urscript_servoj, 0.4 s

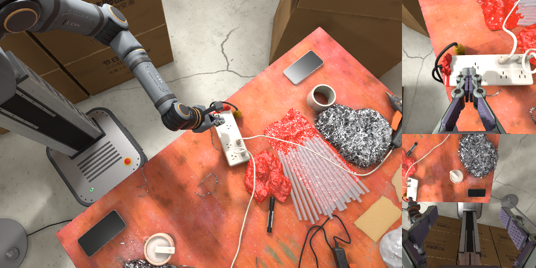R joints 109 -23 5 8 -113 25, 605 26 568, 0 0 -100, 0 -100 0, 106. L joints -15 32 99 -7 -74 83, 401 501 85, 22 58 -78, 94 -34 0, 0. Torso joints 761. Camera 604 264 1012, -22 16 -96, 63 77 -1
servoj([1.8995, -0.3968, 0.0951, 0.1356, -1.9680, 0.4302]) # right
rq_move(0) # right
servoj([-0.2606, 0.5657, 1.7201, -0.1241, -1.2955, 1.4478]) # left
rq_move(255) # left
set_torso([0.761])

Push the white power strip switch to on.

servoj([1.8998, -0.3961, 0.0948, 0.1353, -1.9675, 0.4293]) # right
servoj([-0.3092, 0.6655, 1.7058, 0.0175, -1.2513, 1.4797]) # left
rq_move(254) # left
